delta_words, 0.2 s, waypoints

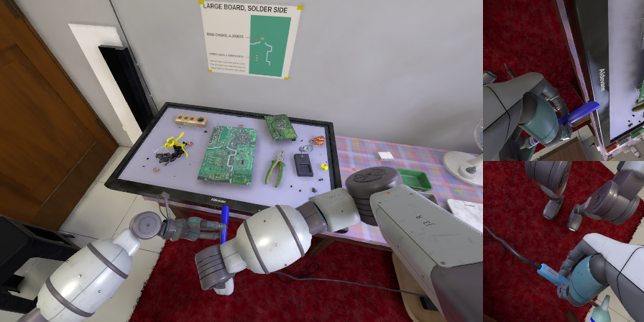R -41 794 145, 9 76 64, -11 65 -75, 13, tips 18 42 152, 29 74 154, 6 77 155. L -73 696 240, 100 -1 0, -1 -100 -7, 19, tips 22 -39 153, 30 -79 154, 6 -77 155. Base. Head 0 52. Camera 1315, 0 78 62, 100 0 0

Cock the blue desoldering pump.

R right 1 up 1 away 13 tipaway 0 close 13t505529488i500482493m500488496 L right 1 down 6 tipaway 0 close 15t501487497i500508498m500504498 B500500500
